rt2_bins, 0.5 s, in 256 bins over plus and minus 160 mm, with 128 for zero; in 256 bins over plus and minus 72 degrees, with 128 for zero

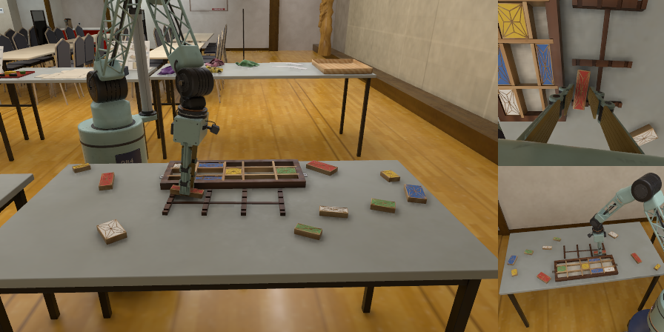R 724 -90 44, -9 -10 -99, 62 -78 2, 40. Base. Camera 1622 -699 585, -65 65 -41, 71 71 0

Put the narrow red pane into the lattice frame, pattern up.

0 128 128 127 128 128 128 224 128 128 128
